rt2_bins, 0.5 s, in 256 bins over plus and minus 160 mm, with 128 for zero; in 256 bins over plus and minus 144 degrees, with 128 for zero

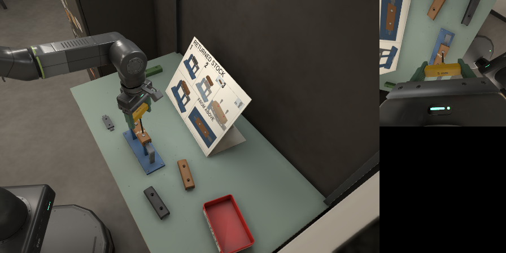R 534 218 242, 0 0 -100, -57 -82 0, 75. Base. Camera 640 -331 865, 7 62 -78, 100 -8 2

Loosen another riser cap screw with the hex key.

0 128 127 124 128 128 72 103 128 128 128
